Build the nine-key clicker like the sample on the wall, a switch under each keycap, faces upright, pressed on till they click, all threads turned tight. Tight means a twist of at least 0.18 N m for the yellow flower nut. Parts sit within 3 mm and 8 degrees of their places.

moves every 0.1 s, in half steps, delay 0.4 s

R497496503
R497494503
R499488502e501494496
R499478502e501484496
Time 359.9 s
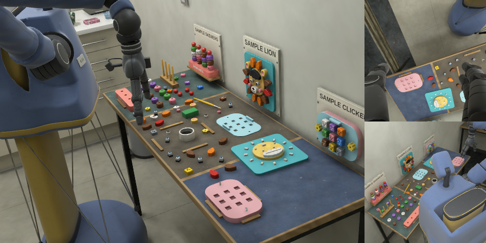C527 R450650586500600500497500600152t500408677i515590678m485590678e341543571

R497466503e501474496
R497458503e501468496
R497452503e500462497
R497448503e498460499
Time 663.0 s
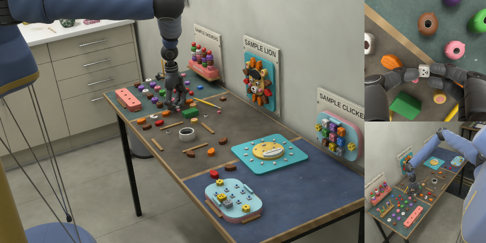C527 R466729745500600500547500588017t500477659i515517660m485517660e473588652

R499446492500496500500m500492496
R505438475500490500500
R514446447500478500500e492470440
R525466412499464502500e485476413
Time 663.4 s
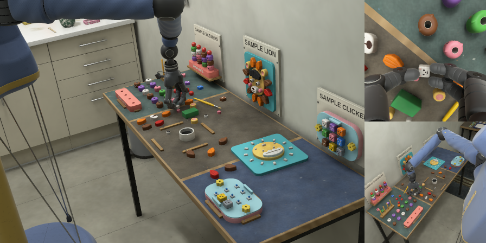C527 R466726745500600500547500588017t500478659i515517660m485517660e473587651

R530482390500454500500e478486394
R532494384500452500500e473490393
R532498384500452500500
R532496387498452499500
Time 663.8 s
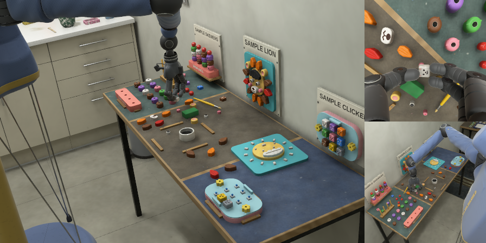C527 R468714739500600500539500592017t500478659i515517660m485517661e472581641

R532496384498452499500
R531498386497452500500e458498406
R531498386498454499500e455498412
R534496386500452500500
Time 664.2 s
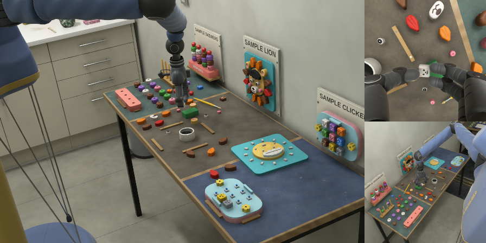C527 R475713714500600501504499600017t500478659i515517660m485517661e466578617

R532498384500452500500
R532498387498452499500
R532496387498452499500
R532496387498452499500
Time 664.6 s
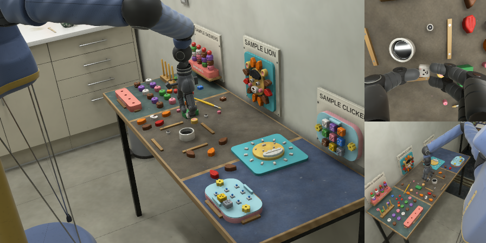C527 R483713689500600500468500595017t500478659i515517660m485517661e456578595

R534496386498452499500
R531498386498452499500
R532498384498452499500
R534496386500452497500e456510459
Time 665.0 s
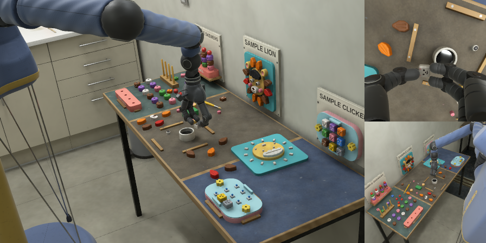C527 R491713663499600501436499577017t500478659i515517660m485517661e444580577

R532496387498454499500e458514463
R532496387498452499500e466508469
R532496387498452499500e475498477
R531496386498452499500e478500482
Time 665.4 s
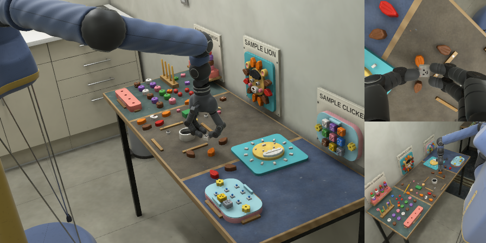C527 R499713637499600500413499549017t500478659i515517660m485517661e433581564

R532494384498452499500e481502485
R534492388500452497500e488498490
R531492389498454499500e497496497
R530490396498456499500e503498503
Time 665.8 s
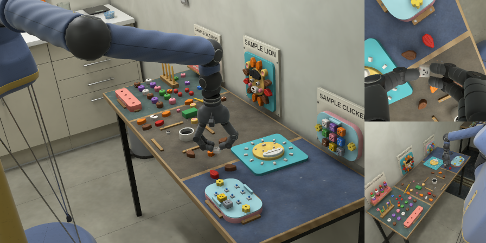C527 R506713612499600500401499514017t500478659i515517660m485517661e424583556

R524490416498464499500e508496506
R515492443498476499500
R507494472498486499500
R500496490
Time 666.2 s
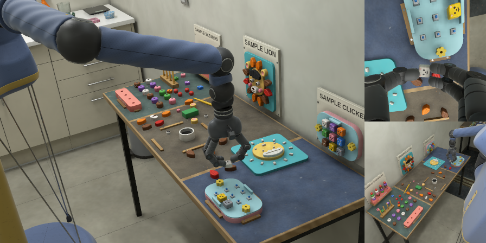C527 R515712584499600501403499474017t500478659i515517660m485517661e419583552

hold
hold
R496510502498500499500
R496524502498498499500
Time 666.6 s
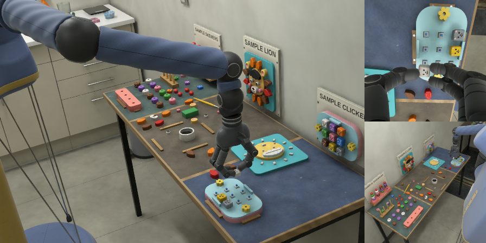C527 R518711572499600500409500459017t500478659i515517660m485517661e419582552

R496530502
R496528502501498498500
R493520499
R496510499
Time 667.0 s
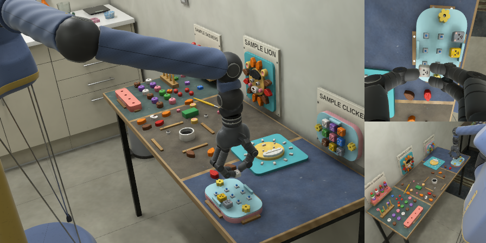C527 R518713572500600499409500458017t500478659i515517660m485517661e420582553

R497506500
R497506500
R497506500
R497504500
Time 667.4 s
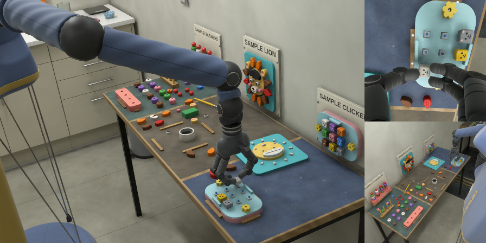C527 R518719573500600500410500457017t500478659i515517660m485517661e422582554

hold
hold
Rt500505498i500496499m500496498
Rt500501500i500499500m500499500
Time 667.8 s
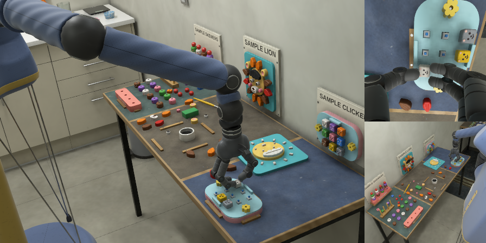C527 R518721573500600500410500457017t500478659i515517660m485517660e423582555

Rt500498500i500502500m500502500
Rt500497500i500503500m500503500
R496496502t500497500i500503500m500503500
hold
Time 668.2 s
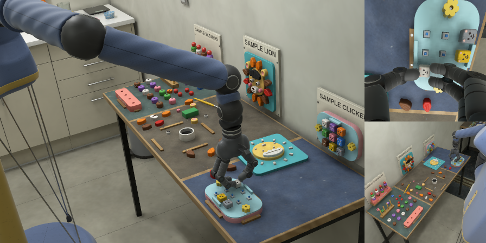C527 R518721572500600500410500457017t500477659i515517660m485517660e423582555

Rt500501500i500502500m500502500
Rt500502500
R497494500
R497492500
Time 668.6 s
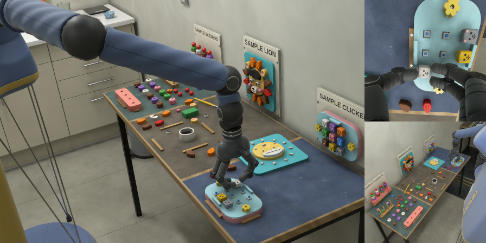C527 R518722573500600500410500457023t500474659i515520660m485520660e423582555

R497486500
R497478500
R487480497498500506500
R469490488492500516500
R467498486492500516500
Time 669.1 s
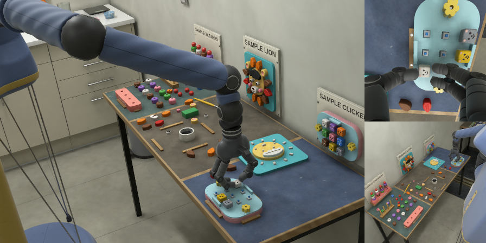C527 R518721573500600500410500457022t500476659i515521660m485521660e422582555

R482504493495500509500
R494510498
R499516502
R499522502
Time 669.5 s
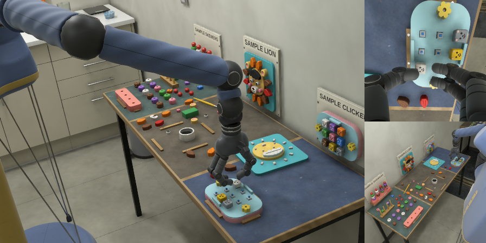C527 R515718571495600497410494457022t500476659i515522660m485521660e423581556

R500536500
R498538499
R493532497t500494508
Rt500491512
